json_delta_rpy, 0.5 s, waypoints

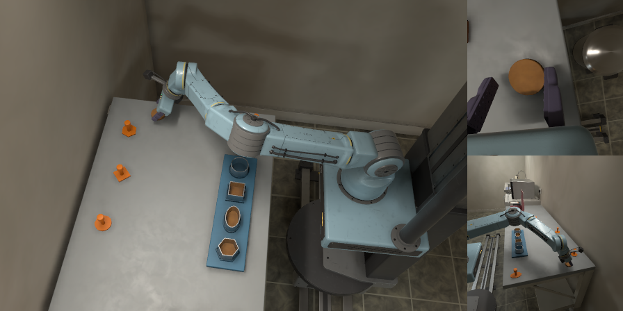R 758 -210 35, 52 -5 -86, -7 -100 2, 59. Base. Camera 498 733 1276, -1 -52 -85, -99 -8 6

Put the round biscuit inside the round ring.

{"arm": {"position": {"x": 0.9, "y": 2.2, "z": -16.0}, "rotation": {"roll": 0.0, "pitch": -0.2, "yaw": -0.5}}, "base": {"forward": 0.1, "left": 0.3, "turn_left": 0.0}}
